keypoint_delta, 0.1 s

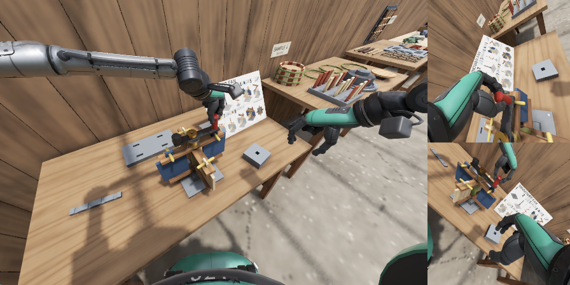R 260 300 274, -1 100 0, -69 0 73, 50, tips 15 14 124, 24 79 125, 6 79 125, -10 40 66, -22 39 59. L 5 303 404, -2 100 6, -45 4 -89, 17, tips 15 -30 124, 24 -61 125, 6 -62 125, -10 -43 56, -22 -42 51. Base. Head -3 41. Camera 592, 0 73 69, 100 -1 0

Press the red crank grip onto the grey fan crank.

R500500500497500503503500496t500500500i500500500m500500500r500500500l500500500 L500496500507500513494501488t500495498i499503499m500502499r500500501l501501500 B500500500
